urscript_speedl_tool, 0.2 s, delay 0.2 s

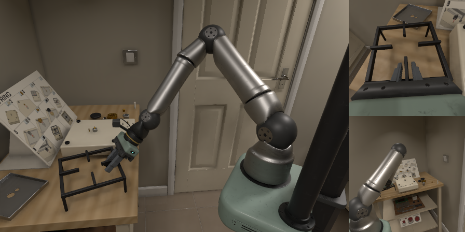R -217 527 633, -64 70 -32, -45 0 89, 24. Base. Camera 582, 2 45 89, 100 -4 0

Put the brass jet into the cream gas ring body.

speedl(in_tool([0.014, -0.001, -0.031, 0.00, 0.00, 0.00]), a=5)
rq_move(200)
set_base([0.000, 0.000, 0.00])
